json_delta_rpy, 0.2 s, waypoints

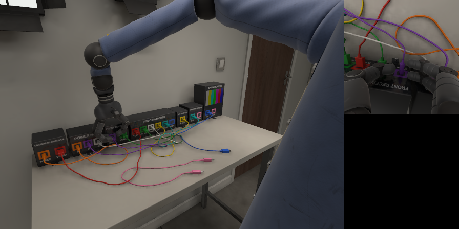R 840 25 57, 11 -10 -99, -5 99 -10, 26, tips 0 -26 159, 15 21 160, -15 25 160. Base. Camera 82 250 423, 77 -55 -33, -58 -81 0

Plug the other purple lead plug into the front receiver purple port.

{"arm": {"position": {"x": -39.4, "y": -8.9, "z": 22.3}, "rotation": {"roll": 0.0, "pitch": 0.1, "yaw": 6.3}, "grip": 0.22, "thumb": {"thumb_x": 0.0, "thumb_y": -2.5, "thumb_z": 0.0}, "index": {"index_x": 0.0, "index_y": 5.8, "index_z": -0.1}, "middle": {"middle_x": 0.0, "middle_y": 4.2, "middle_z": 0.4}}, "base": {"forward": 0.1, "left": 0.1, "turn_left": 0.0}}
